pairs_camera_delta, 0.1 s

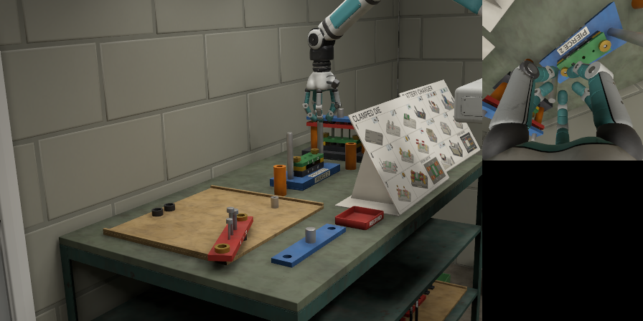R 266 -144 1996, 4 97 24, -81 -11 58, 34, tips 0 -25 147, 24 -8 146, 14 20 146, -15 20 146, -23 -8 146. Base. Camera 544, -4 -97 -23

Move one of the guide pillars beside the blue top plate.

position x=-39 y=-4 z=-36 rotation rx=-0.2 ry=-0.2 rz=+0.0 grip=+1 thumb thumb_x=+0 thumb_y=+0 thumb_z=+0 index index_x=+0 index_y=+0 index_z=+0 middle middle_x=+0 middle_y=+0 middle_z=+0 ring ring_x=+0 ring_y=+0 ring_z=+0 little little_x=+0 little_y=+0 little_z=+0 | base forward=+0 left=+0 turn_left=+0.0
